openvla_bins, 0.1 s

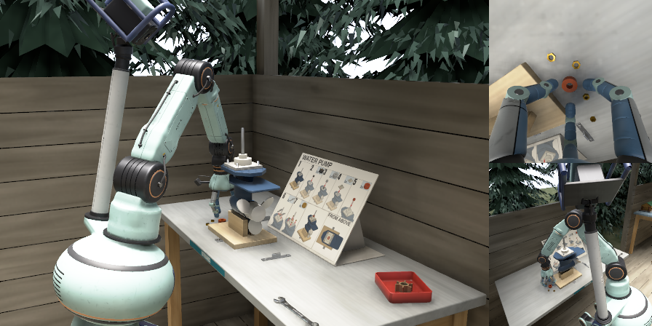R -84 185 1891, 0 98 19, 57 -16 81, 44, tips 0 -30 147, 26 15 147, -26 15 146. Base. Camera 1313, 0 -98 -20

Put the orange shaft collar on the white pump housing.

128 131 128 128 128 128 80 128 128 128 128 128 128 128 128 128 128 128 128
